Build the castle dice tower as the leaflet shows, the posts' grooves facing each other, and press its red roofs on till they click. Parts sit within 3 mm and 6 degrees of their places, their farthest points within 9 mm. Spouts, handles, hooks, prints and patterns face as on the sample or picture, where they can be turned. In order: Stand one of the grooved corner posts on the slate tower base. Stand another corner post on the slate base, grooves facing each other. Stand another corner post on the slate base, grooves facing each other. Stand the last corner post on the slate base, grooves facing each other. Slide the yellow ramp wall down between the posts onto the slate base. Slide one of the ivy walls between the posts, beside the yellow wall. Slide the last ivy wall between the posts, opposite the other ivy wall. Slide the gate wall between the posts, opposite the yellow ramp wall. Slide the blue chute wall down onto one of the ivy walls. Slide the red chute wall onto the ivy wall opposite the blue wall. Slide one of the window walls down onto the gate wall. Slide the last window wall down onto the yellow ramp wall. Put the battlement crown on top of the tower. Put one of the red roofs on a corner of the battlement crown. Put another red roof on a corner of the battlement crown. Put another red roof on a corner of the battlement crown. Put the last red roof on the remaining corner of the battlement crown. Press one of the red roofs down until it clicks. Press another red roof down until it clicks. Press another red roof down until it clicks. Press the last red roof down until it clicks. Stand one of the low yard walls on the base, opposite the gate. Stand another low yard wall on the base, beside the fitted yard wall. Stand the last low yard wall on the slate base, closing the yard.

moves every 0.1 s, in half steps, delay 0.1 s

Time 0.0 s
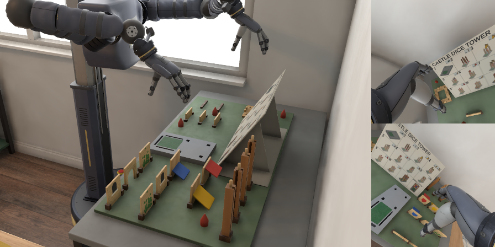C528 R491619520500600500597500476096t515488623i521606624m504606625r487607622l472604602e388558522 L564607600500600500403500524096t515512623i521394624m504394625r487393622l472396602e530585682

hold
R500494500 L500494500
R500480500e500482500 L500480500e500482500
R500464500e500464500 L500464500e500464500
R499454502e500456500 L499452502e500456500
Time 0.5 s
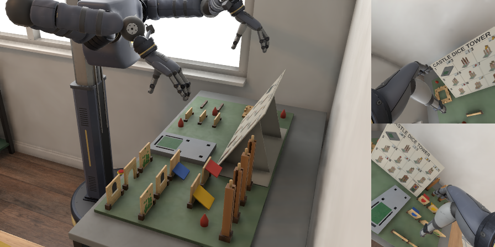C528 R491613520500600500597500476096t515488623i521606624m504606625r487607622l472604602e388554523 L564601600500600500403500524096t515512623i521394624m504394625r487393622l472396602e530581682

R499452502e500458500 L497452501e500456500
R500458500e500458500 L498458499e500458500
R500472500e501462498 L500472500e501466503
hold
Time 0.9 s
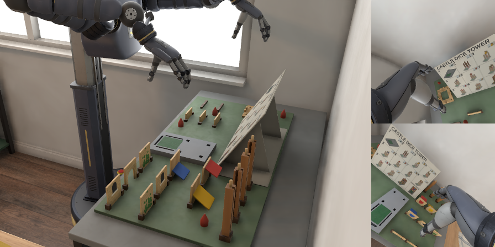C528 R490606520500600500597500476096t515488623i521606624m504606625r487607622l472604602e388545522 L564593600500600500403500524096t515512623i521394624m504394625r487393622l472396602e530572682

hold
hold
hold
hold
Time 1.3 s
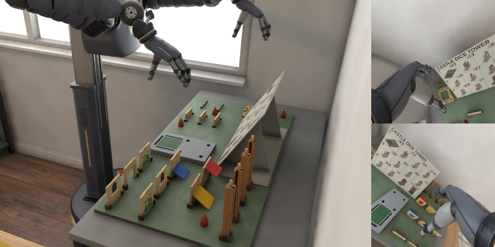C528 R491606520500600500597500476096t515488623i521606624m504606625r487607622l472604602e388544522 L564593600500600500403500524096t515512623i521394624m504394625r487393622l472396602e530572682

hold
R500498500 B500500496
B500500491
B500500484
B500500478
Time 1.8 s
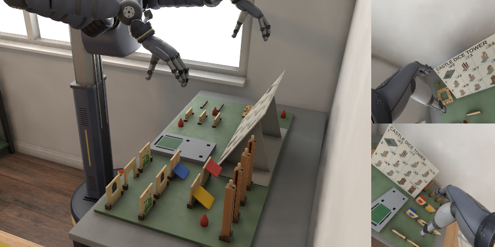C528 R487606518500600500596500473096t515488623i521606624m504606625r487607622l472604602e385544523 L563593597500600500404500527096t515512623i521394624m504394625r487393622l472396602e531572680

R496500499 L499500497 B500500471
B500500466
B500500460
L498498499 B500500455
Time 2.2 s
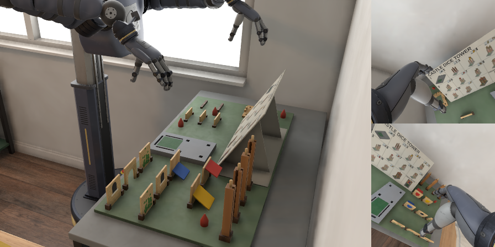C528 R473606512500600500593500463096t515488623i521606624m504606625r487607622l472604602e372544528 L557593582500600500407500537096t515512623i521394624m504394625r487393622l472396602e534572668

B500500450
B500500446
B500500441
L498500499 B500500437
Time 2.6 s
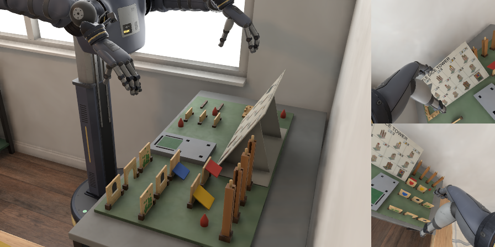C528 R450606504500600500586500448096t515488623i521606624m504606625r487607622l472604602e352544537 L543593560500600500414500552096t515512623i521394624m504394625r487393622l472396602e535572648

R497500501 B500500433
B500500429
B500500426
B500500424
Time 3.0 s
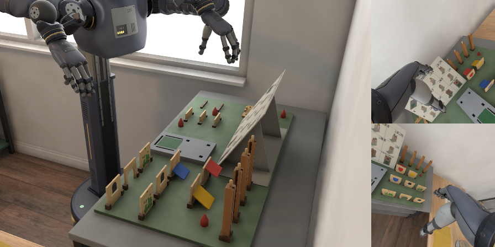C528 R418606501500600500572500431096t515488623i521606624m504606625r487607622l472604602e329544554 L521593535500600500428500569096t515512623i521394624m504394625r487393622l472396602e532572623

B500500421
B500500419
R497498501 B500500418
B500500417
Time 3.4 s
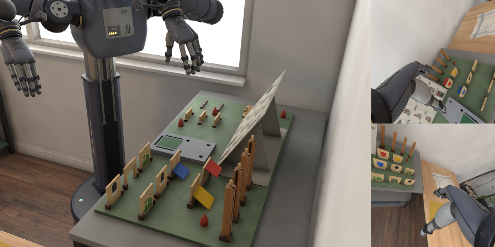C528 R381606506500600500553500415096t515488623i521606624m504606625r487607622l472604602e309544580 L490593513500600500447500585096t515512623i521394624m504394625r487393622l472396602e522572596

B500500417
B500500417
B500500417
R502500501 B500500418
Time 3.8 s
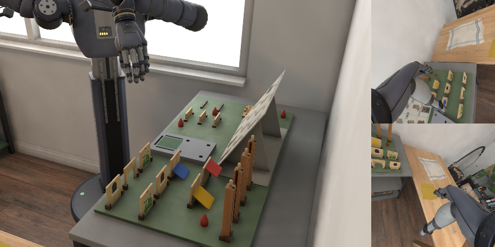C528 R342606523500600500527500404096t515488623i521606624m504606625r487607622l472604602e295544610 L448593498500600500473500596096t515512623i521394624m504394625r487393622l472396602e505572571

B500500419
B500500421
B500500424
B500500427
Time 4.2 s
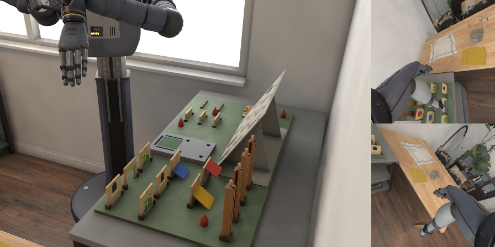C528 R317606542500600500506500400096t515488623i521606624m504606625r487607622l472604602e289544641 L415593496500600500494500600096t515512623i521394624m504394625r487393622l472396602e484572552

B500500430
B500500433
B500500437
B500500442
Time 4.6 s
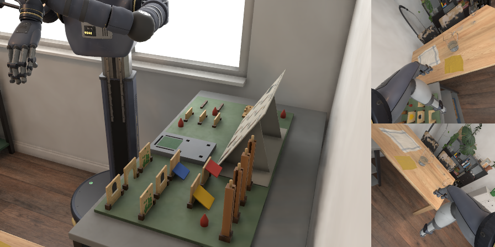C528 R295606568500600500482500402096t515488623i521606624m504606625r487607622l472604602e291544668 L380593501500600500518500598096t515512623i521394624m504394625r487393622l472396602e462572541

B500500446
R503498499 B500500451
B500500456
L503500499 B500500462
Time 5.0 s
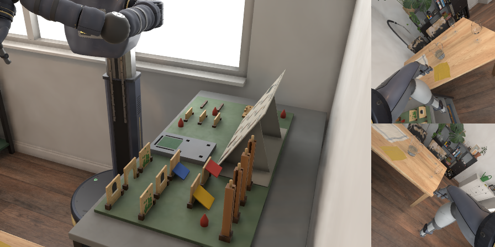C528 R286606585500600500470500405096t515488623i521606624m504606625r487607622l472604602e295544688 L361593507500600500530500595096t515512623i521394624m504394625r487393622l472396602e445572535

R501500498 B500500468
B500500474
L503500499 B500500479
B500500485
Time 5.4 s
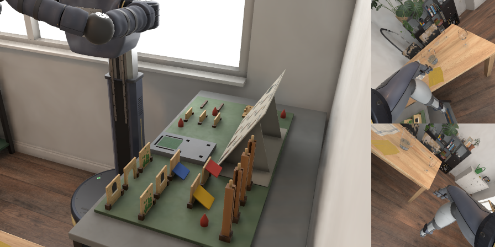C528 R280606598500600500461500408096t515488623i521606624m504606625r487607622l472604602e299544698 L349593513500600500539500592096t515512623i521394624m504394625r487393622l472396602e436572533

R503500497 L503500499 B500500491
B502500497
L503500499 B509500500
B521500501
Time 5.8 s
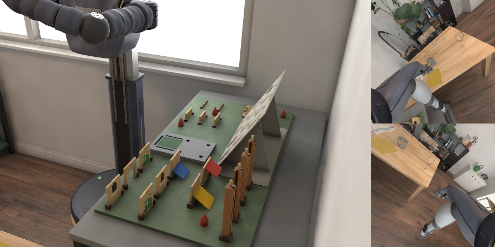C528 R280605597500600500460500408096t515488623i521606624m504606625r487607622l472604602e299544698 L347593512500600499540501592096t515512623i521394624m504394625r487393622l472396602e433572531

B535500501
B546500501
B554500500
B559500500
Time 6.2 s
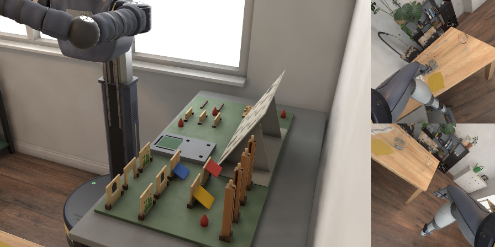C528 R272606580500600500460500408096t515488623i521606624m504606625r487607622l472604602e291544681 L339593494500600500540500592096t515512623i521394624m504394625r487393622l472396602e426572514

R500498500 B561500500
R501498503 B558500500
B553500500
B545500500
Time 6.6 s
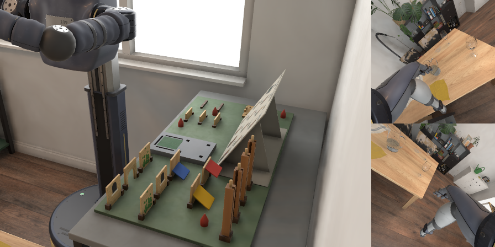C528 R262606556500600500460500408096t515488623i521606624m504606625r487607622l472604602e281544657 L329594470500600500540500592096t515512623i521394624m504394625r487393622l472396602e416572490

B535500500
B522500500
hold
B501500503
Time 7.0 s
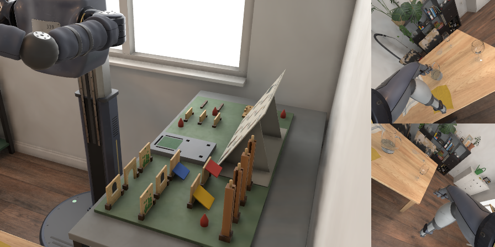C528 R257606545500600501460501408096t515488623i521606624m504606625r487607622l472604602e277544647 L324594460500600500540500592096t515512623i521394624m504394625r487393622l472396602e411572481

B499500508
B500500515
B500500521
R499502491 L501504492 B500500527
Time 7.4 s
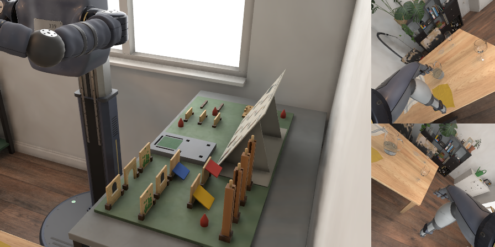C528 R260606539500600500465500406096t515488623i521606624m504606625r487607622l472604602e275544643 L332593457500600500535500594096t515512623i521394624m504394625r487393622l472396602e416572481

B500500532
B500500538
B500500543
L503498499 B500500548
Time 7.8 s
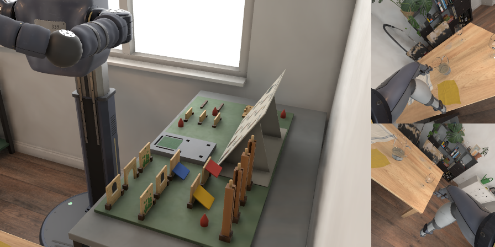C528 R268606523500600500477500403096t515488623i521606624m504606625r487607622l472604602e270544628 L350593451500600500523500597096t515512623i521394624m504394625r487393622l472396602e429572484

R501500496 B500500552
B500500556
B500500561
B500500565
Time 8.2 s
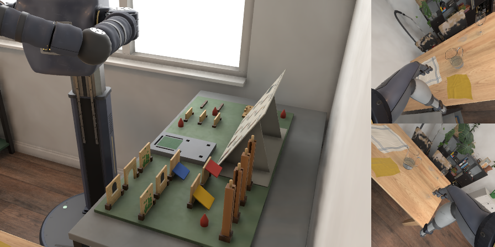C528 R281606504500600500492500400096t515488623i521606624m504606625r487607622l472604602e266545606 L373593445500600500508500600096t515512623i521394624m504394625r487393622l472396602e448572492

L504500501 B500500569
B500500572
B500500574
B500500577
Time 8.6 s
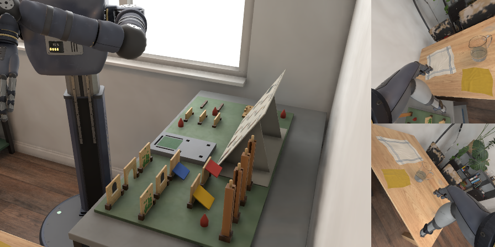C528 R308606478500600500517500401096t515488623i521606624m504606625r487607622l472604602e268545577 L412593444500600500483500599096t515512623i521394624m504394625r487393622l472396602e470572506

R502500501 B500500579
B500500581
B500500582
B500500583
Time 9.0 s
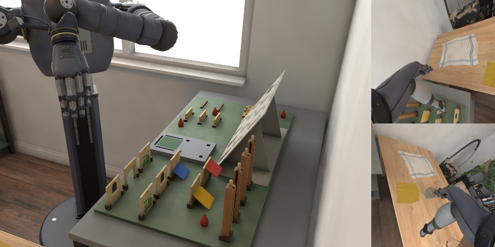C528 R336606462500600500538500408096t515488623i521606624m504606625r487607622l472604602e276545545 L445593451500600500462500592096t515512623i521394624m504394625r487393622l472396602e490572527

B500500584
B500500584
B500500583
B500500582
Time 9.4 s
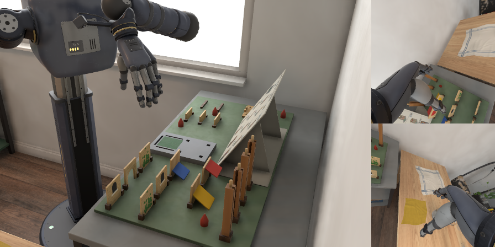C528 R373606451500600500561500421096t515488623i521606624m504606625r487607622l472604602e293545516 L480593468500600500439500580096t515512623i521394624m504394625r487393622l472396602e505572554

B500500581
B500500580
B500500577
R499498502 B500500575
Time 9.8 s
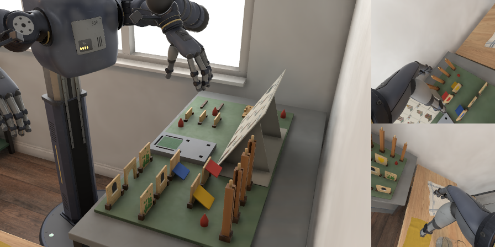C528 R413606450500600500580500440096t515488623i521606624m504606625r487607622l472604602e316545494 L512593496500600500420500560096t515512623i521394624m504394625r487393622l472396602e512572582

B500500572
B500500568
B500500564
B500500561
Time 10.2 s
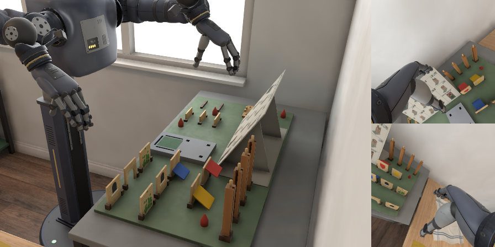C528 R443606457500600500591500458096t515488623i521606624m504606625r487607622l472604602e340545479 L530593522500600500409500542096t515512623i521394624m504394625r487393622l472396602e513572607

B500500557
R498500499 L498500499 B500500552
B500500547
B500500542
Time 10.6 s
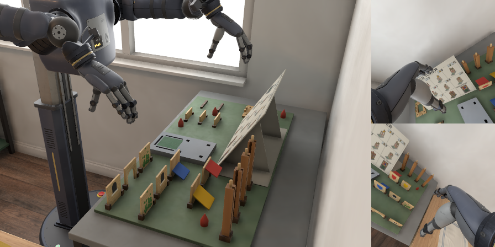C528 R462606465500600500596500471096t515488623i521606624m504606625r487607622l472604602e360545471 L539593542500600500404500529096t515512623i521394624m504394625r487393622l472396602e509572625

B500500536
B500500531
R498500499 L499498497 B500500526
B500500520
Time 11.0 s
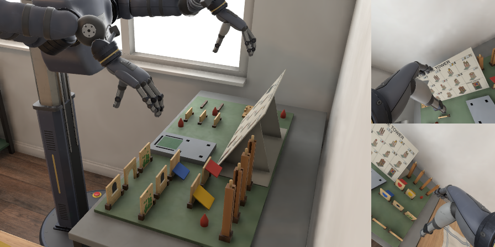C528 R475606472500600500598500481096t515488623i521606624m504606625r487607622l472604602e372545468 L544593556500600500402500519096t515512623i521394624m504394625r487393622l472396602e506572636

B500500514
R498500499 B500500508
hold
R498498499
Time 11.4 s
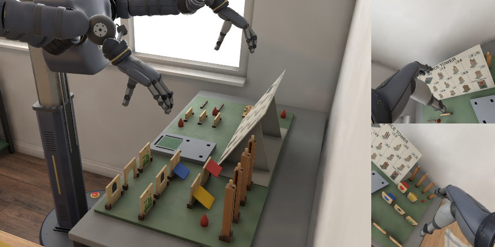C528 R479606474500600500599500484096t515488623i521606624m504606625r487607622l472604602e376544468 L545593561500600500401500516096t515512623i521394624m504394625r487393622l472396602e504572639

hold
hold
L500500500
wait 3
R503500497
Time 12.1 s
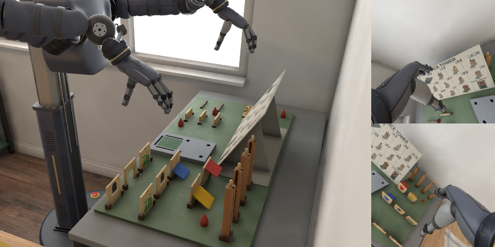C528 R478606474500600500599500484096t515488623i521606624m504606625r487607622l472604602e376544468 L545593560500600500401500516096t515512623i521394624m504394625r487393622l472396602e504572639

R507502492501502498500e503514492
R514504484501504496500e505528485
R521504476504506495500e509538480
R529508470504506495500e517552474
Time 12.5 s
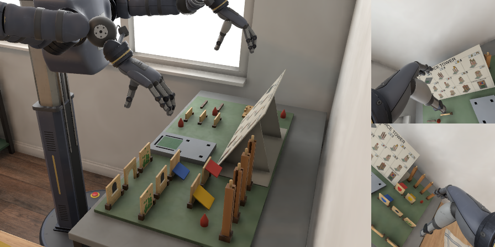C528 R482606470503600502598498480096t515488623i521606624m504606625r487607622l472604602e377550465 L545593560500600500401500516096t515512623i521394624m504394625r487393622l472396602e504572639

R537514466504508493500e524560472
R544516464504508493500e535566472
R552520465506508496500e546572471
R559526470506510496500e553574474
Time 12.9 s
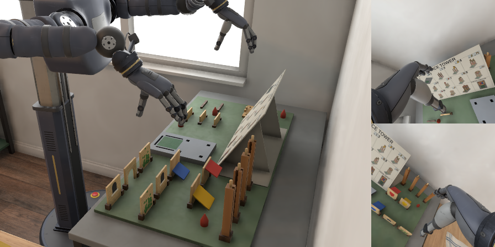C528 R491610463507600506597495475096t515488623i521606624m504606625r487607622l472604602e385565459 L545593560500600500401500516096t515512623i521394624m504394625r487393622l472396602e504572639

R568530475505510498500e565578478
R575530484504508499500e577578484
R581532492504508501500e586570489
R588530503502508501500e596558499
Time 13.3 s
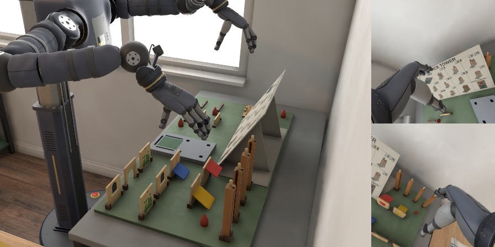C528 R508617459507599510595496468096t515488623i521606624m504606625r487607622l472604602e402582455 L545593560500600500401500516096t515512623i521394624m504394625r487393622l472396602e504572639

R590524514499506502500e599550507
R589520524497504503500e603540514
R586512532496504505500e600532522
R582506539494504504500e595520526
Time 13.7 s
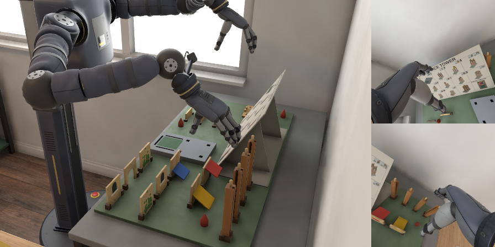C528 R528621464505599509594499465096t515488623i521606624m504606625r487607622l472604602e424591459 L545593560500600500401500516096t515512623i521394624m504394625r487393622l472396602e504572639

R575502541492502504500e588508528
R567496540492502504500
R557492538492502504500
R545490535492500504500
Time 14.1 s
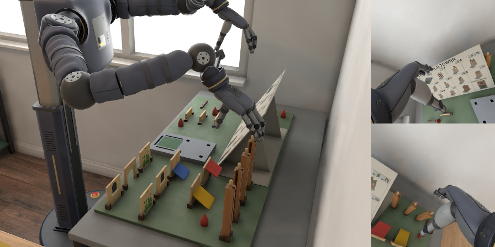C528 R543621473501600503593500463096t515488623i521606624m504606625r487607622l472604602e442592466 L545593560500600500401500516096t515512623i521394624m504394625r487393622l472396602e504572639

R533490528495500502500
R523492520496502501500
R513494511
hold
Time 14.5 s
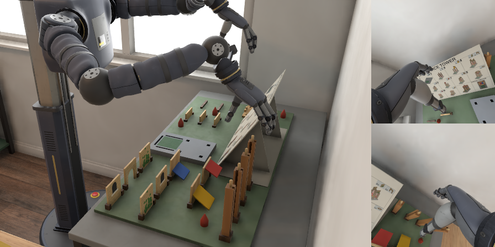C528 R548619478500600500593500463096t515488623i521606624m504606625r487607622l472604602e449592470 L545593560500600500401500516096t515512623i521394624m504394625r487393622l472396602e504572639

R500500500
hold
hold
R500510500t500503501i500497501m500497500r500497500l500498501
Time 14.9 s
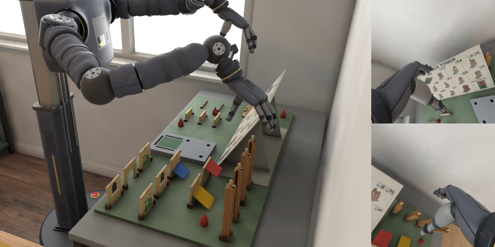C528 R548620477500600500593500463096t515488623i521606624m504606625r487607622l472604602e449592470 L545593560500600500401500516096t515512623i521394624m504394625r487393622l472396602e504572639

R499524502t500511501i500489501m500488500r500488500l500491504
R500542500t500512501i500489501m500488500r500488500
R498556499t500512500i500489500m500488500r500489500
R498560499500498500500t500511500i500489500m500488500r500488500l501493503
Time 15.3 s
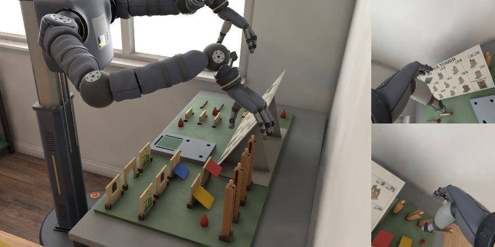C528 R548630478500600500593500463074t515502624i521591626m504592625r488592622l472595606e448595470 L545593560500600500401500516096t515512623i521394624m504394625r487393622l472396602e504572639

R499556502t500512500i500489500m500488500r500488500l501486503
R500540500t500513500i500489500m500488500r500488500l500481502
R499524502t500511500i500489500m500488500r500488500
R499510502t500510500i500489500m500490500r500493500l500495500
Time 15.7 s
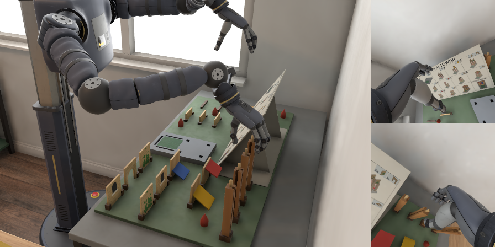C528 R548637478500600500593500463048t515516624i521579626m504578625r488578622l472577609e447599470 L545593560500600500401500516096t515512623i521394624m504394625r487393622l472396602e504572639

Rt500502500i500494500m500495500r500495500l500497500
Rt500502500i500496500m500497500r500497500
R500500500m500499500
Rt500508499i500495499m500497499
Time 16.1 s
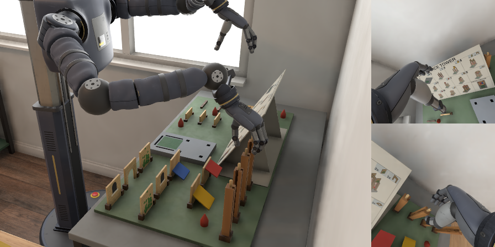C528 R548638478500600500593500463037t515520625i521571626m504572625r488573622l472574609e447599470 L545593560500600500401500516096t515512623i521394624m504394625r487393622l472396602e504572639

Rt500502500i500499500m500499500
Rt500501500i500501500
Rm500501500
R500502500
R500512500
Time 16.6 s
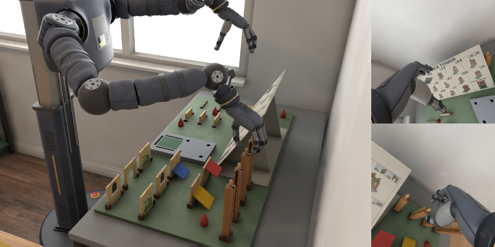C528 R548638478500600500593500463033t515523624i521571625m504571625r488572622l472574609e447599470 L545593560500600500401500516096t515512623i521394624m504394625r487393622l472396602e504572639

R500526500
R500536500
R500540500e497508501
R500534500
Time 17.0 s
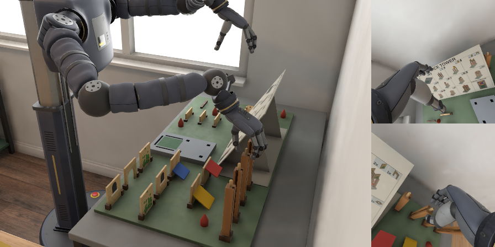C528 R548644478500600500593500464034t515523624i521571625m504571625r488572622l472574609e446601471 L545593560500600500401500516096t515512623i521394624m504394625r487393622l472396602e504572639

R498526499500502500500
R497516501
hold
hold
